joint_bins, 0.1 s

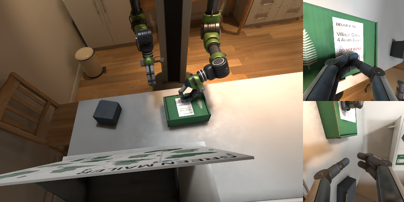R joints -18 -7 125 -2 -94 5, 542 -91 149, 87 19 -45, 44 10 89, 18, tips 0 -18 145, 12 17 146, -12 17 146. L joints 2 9 93 67 -79 90, 602 76 88, 34 -44 -83, 5 -88 48, 0, tips 0 -1 141, 12 3 143, -12 5 142. Torso joints 666. Base. Camera 1078 48 806, -53 -16 -83, -11 99 -12

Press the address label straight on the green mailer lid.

128 128 128 128 128 128 37 128 128 128 128 128 128 128 128 128 124 130 125 127 132 129 0 128 131 131 128 125 131 128 125 130 128 128 128 128
